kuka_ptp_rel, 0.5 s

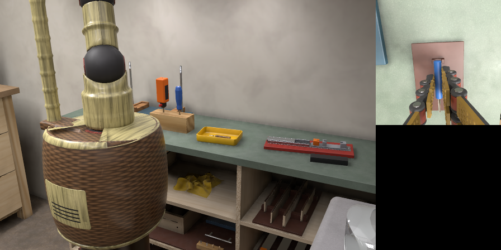R joints -45 27 37 75 -1 40 -44, 481 449 889, 2 1 -100, -100 0 -2, 11. Torso joints 261. Base. Camera -848 -811 1398, 81 48 -33, 50 -86 -2

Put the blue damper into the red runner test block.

PTP_REL {A1 -0.95, A2 -23.38, A3 13.18, A4 17.97, A5 -31.15, A6 -17.13, A7 28.71}
GRIP(0.0)
